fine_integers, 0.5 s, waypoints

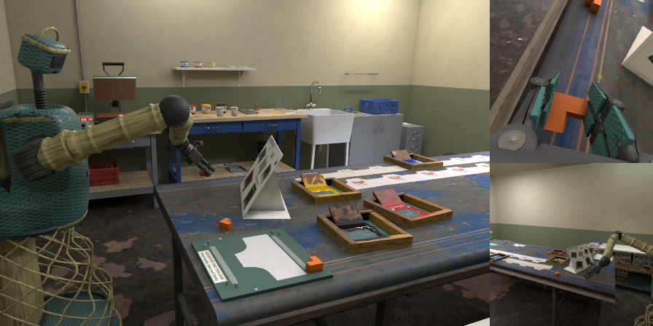R 747 177 71, 66 11 -74, 17 -99 0, 43. Base. Camera 473 -1653 597, 24 94 -26, 97 -25 1
74700,17650,7114,-28661,-2469,-11082,4329,0,0,0

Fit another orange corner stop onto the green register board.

73444,7365,11919,-28729,-2404,-11128,3352,-7,1,-2
